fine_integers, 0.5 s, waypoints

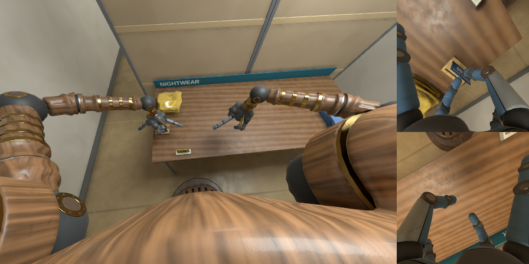R 501 -307 229, 9 17 -98, 96 25 13, 50, tips 0 -35 179, 146 0 158, 0 35 179, -146 0 158. L 592 184 124, 0 0 -100, -100 7 0, 16, tips 0 18 179, 146 0 158, 0 -18 179, -146 0 158. Base. Camera 99 -12 970, 44 -7 -89, -16 -99 0
50134,-30725,22898,-18814,-24551,-2945,4992,0,-3461,17931,14595,-5,15764,29,3492,17901,-14577,25,15785,59156,18399,12392,21435,-22933,-41,1590,0,1781,17896,14560,-2,15770,1,-1769,17885,-14603,2,15760,0,0,0

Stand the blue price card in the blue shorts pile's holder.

50114,-30704,22912,-18816,-24556,-2935,4993,0,-3470,17931,14589,-6,15770,30,3502,17896,-14604,28,15761,61634,19703,10049,21477,-22955,-16,1615,0,1806,17892,14536,-3,15808,0,-1782,17884,-14602,2,15776,-4,-13,0
